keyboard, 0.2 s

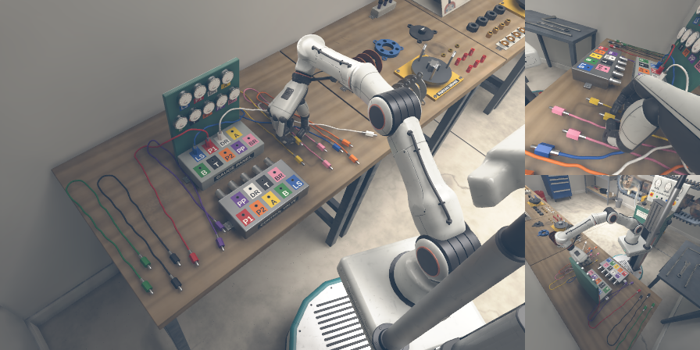R 157 1041 872, 23 92 -31, -79 -1 -62, 2, tips 25 47 155, 26 78 157, 9 62 99, -14 58 88, -30 57 79. Base. Camera 1059, 4 82 57, 100 -5 0

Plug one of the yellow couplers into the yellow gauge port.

> d7 r21 s15 i4 j4 x2 thumb 0 1 -1 index 0 -1 -1 middle 0 -1 -3 ring 0 0 -1 little 0 1 -1
